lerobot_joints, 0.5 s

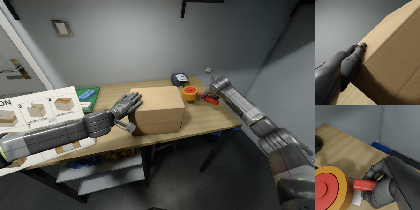R joints 50 52 -35 80 33 -73 101, 619 -471 92, 48 28 -83, 27 -95 -16, 13, tips 10 31 124, 21 60 126, 4 58 125, -12 51 120, -27 58 108. L joints 82 34 -91 112 21 -49 70, 527 -15 136, 38 -24 -89, -75 48 -45, 28, tips 52 -105 74, 27 -143 97, 4 -153 102, -18 -144 98, -40 -123 85. Torso joints 280. Base. Head -15 38. Camera 99 -24 558, 73 -20 -66, -25 -97 1
{"right_j1.pos": 50.0, "right_j2.pos": 51.9, "right_j3.pos": -34.8, "right_j4.pos": 79.7, "right_j5.pos": 33.2, "right_j6.pos": -73.4, "right_j7.pos": 100.7, "right_grip.pos": 14, "right_thumb_x.pos": 9.9, "right_thumb_y.pos": 30.7, "right_thumb_z.pos": 123.6, "right_index_x.pos": 20.9, "right_index_y.pos": 59.9, "right_index_z.pos": 125.6, "right_middle_x.pos": 4.0, "right_middle_y.pos": 57.7, "right_middle_z.pos": 125.1, "right_ring_x.pos": -11.8, "right_ring_y.pos": 51.3, "right_ring_z.pos": 120.1, "right_little_x.pos": -26.5, "right_little_y.pos": 57.8, "right_little_z.pos": 108.1, "left_j1.pos": 82.0, "left_j2.pos": 33.8, "left_j3.pos": -91.2, "left_j4.pos": 111.8, "left_j5.pos": 20.9, "left_j6.pos": -49.4, "left_j7.pos": 70.4, "left_grip.pos": 29, "left_thumb_x.pos": 52.2, "left_thumb_y.pos": -105.0, "left_thumb_z.pos": 74.2, "left_index_x.pos": 26.6, "left_index_y.pos": -143.3, "left_index_z.pos": 97.0, "left_middle_x.pos": 4.2, "left_middle_y.pos": -153.2, "left_middle_z.pos": 102.3, "left_ring_x.pos": -17.7, "left_ring_y.pos": -144.5, "left_ring_z.pos": 98.3, "left_little_x.pos": -39.8, "left_little_y.pos": -122.8, "left_little_z.pos": 85.0, "t1.pos": 279.9, "forward.pos": 0.0, "left.pos": 0.0, "turn_left.pos": 0.0, "pan.pos": -14.6, "tilt.pos": 38.4}

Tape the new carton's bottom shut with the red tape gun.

{"right_j1.pos": 53.5, "right_j2.pos": 52.3, "right_j3.pos": -34.1, "right_j4.pos": 73.6, "right_j5.pos": 47.5, "right_j6.pos": -63.5, "right_j7.pos": 73.3, "right_grip.pos": 0, "right_thumb_x.pos": 23.2, "right_thumb_y.pos": 68.6, "right_thumb_z.pos": 104.9, "right_index_x.pos": 20.2, "right_index_y.pos": 32.9, "right_index_z.pos": 112.6, "right_middle_x.pos": 4.1, "right_middle_y.pos": 51.5, "right_middle_z.pos": 122.0, "right_ring_x.pos": -11.8, "right_ring_y.pos": 49.4, "right_ring_z.pos": 119.0, "right_little_x.pos": -26.6, "right_little_y.pos": 57.6, "right_little_z.pos": 108.3, "left_j1.pos": 82.2, "left_j2.pos": 33.2, "left_j3.pos": -92.3, "left_j4.pos": 110.9, "left_j5.pos": 23.0, "left_j6.pos": -49.5, "left_j7.pos": 69.4, "left_grip.pos": 25, "left_thumb_x.pos": 50.8, "left_thumb_y.pos": -104.2, "left_thumb_z.pos": 76.1, "left_index_x.pos": 27.1, "left_index_y.pos": -140.7, "left_index_z.pos": 100.3, "left_middle_x.pos": 4.5, "left_middle_y.pos": -147.5, "left_middle_z.pos": 108.3, "left_ring_x.pos": -16.9, "left_ring_y.pos": -143.5, "left_ring_z.pos": 99.3, "left_little_x.pos": -39.4, "left_little_y.pos": -122.5, "left_little_z.pos": 85.3, "t1.pos": 279.5, "forward.pos": 0.0, "left.pos": 0.0, "turn_left.pos": 0.0, "pan.pos": -14.6, "tilt.pos": 38.5}
